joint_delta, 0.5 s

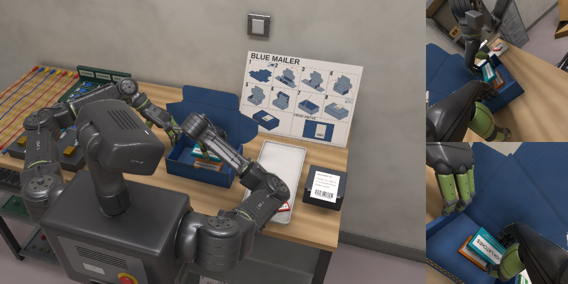R joints 63 15 -58 103 28 -108 57, 510 -37 932, 0 -12 -99, 100 2 0, 47, tips 15 15 124, 21 77 125, 4 77 125, -13 75 121, -28 74 109. L joints 84 42 -82 81 117 -71 -59, 515 146 938, 2 -3 -100, 4 100 -3, 77, tips 15 -1 124, 21 -92 125, 4 -94 125, -12 -93 121, -27 -92 108. Torso joints 377. Base. Camera -419 -379 1868, 70 25 -67, 31 -95 -3

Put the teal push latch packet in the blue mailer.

R452502470481456549518485t500512498i500493499m500497499r500498500l500500500 L499494489497488498506502t500500500i500499500m499498501r500501500l500499499 B500500500
